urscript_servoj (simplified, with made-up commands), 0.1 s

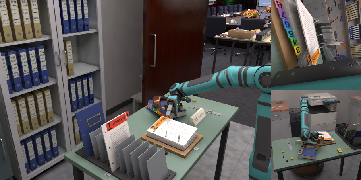R joints 0 0 119 58 105 -33, 508 184 83, -48 82 -32, -8 32 94, 46. Base. Camera -248 1011 695, 72 -58 -38, -62 -78 0
servoj([-0.0009, 0.0078, 2.0716, 1.0154, 1.8331, -0.5841])
rq_move(149)
set_base([0.000, 0.000, 0.0000])

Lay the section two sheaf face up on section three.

servoj([0.0537, 0.0167, 2.0466, 0.9474, 1.8569, -0.5959])
set_base([0.000, 0.000, -0.0001])
